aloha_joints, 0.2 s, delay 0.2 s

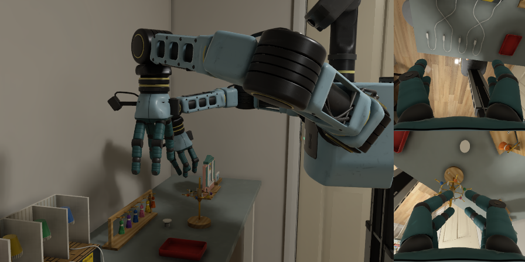R joints 98 46 -103 89 97 -100 91, 476 -274 989, -23 -19 -96, 65 -76 -1, 20, tips 19 -18 131, 19 18 131, -19 18 131, -19 -18 131. L joints 123 56 -106 103 -70 97 -45, 454 255 1130, 0 0 -100, 0 -100 0, 112, tips 19 66 131, 19 -66 131, -19 -66 131, -19 66 131. Torso joints 727. Base. Camera 267 1004 1290, 14 -98 -13, -99 -14 1
[2.153, 0.984, -1.859, 1.801, -1.219, 1.698, -0.777, 1.00, 0.019, 0.066, 0.131, 0.019, -0.066, 0.131, -0.019, -0.066, 0.131, -0.019, 0.066, 0.131, 1.713, 0.802, -1.806, 1.552, 1.685, -1.737, 1.596, 0.17, 0.019, -0.018, 0.131, 0.019, 0.018, 0.131, -0.019, 0.018, 0.131, -0.019, -0.018, 0.131, 0.727, 0.000, 0.000, 0.000]

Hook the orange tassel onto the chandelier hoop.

[2.154, 0.984, -1.858, 1.800, -1.218, 1.699, -0.777, 1.00, 0.019, 0.066, 0.131, 0.019, -0.066, 0.131, -0.019, -0.066, 0.131, -0.019, 0.066, 0.131, 1.686, 0.814, -1.840, 1.638, 1.452, -1.560, 0.778, 0.17, 0.019, -0.018, 0.131, 0.019, 0.018, 0.131, -0.019, 0.017, 0.131, -0.019, -0.018, 0.131, 0.726, 0.000, 0.000, 0.000]
